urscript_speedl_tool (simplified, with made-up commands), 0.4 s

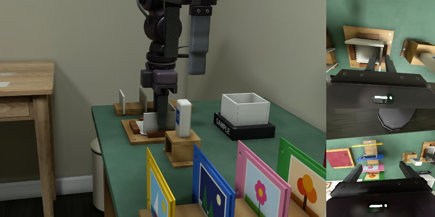R 30 99 544, 0 100 0, -25 0 97, 110. L 0 303 867, -1 100 1, 25 1 -97, 26. Base. Camera 355, 1 31 95, 100 -3 0

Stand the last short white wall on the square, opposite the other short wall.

right: speedl(in_tool([0.000, 0.000, 0.000, 0.00, 0.00, 0.00]), a=5)
right: rq_move(0)
left: speedl(in_tool([-0.002, -0.006, -0.084, -0.01, 0.01, -0.20]), a=5)
left: rq_move(195)
set_base([0.000, 0.000, 0.000])
